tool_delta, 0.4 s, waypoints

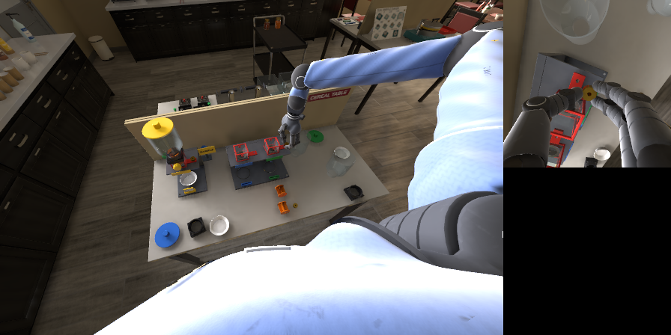R 191 696 629, 0 100 0, 55 0 -84, 14, tips 0 -18 176, 15 19 178, -15 18 177. Base. Head -15 56. Camera 938, 0 83 56, 100 0 0

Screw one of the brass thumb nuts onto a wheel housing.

R499474508500500500486t500519491i500484494m500484494 B500500500
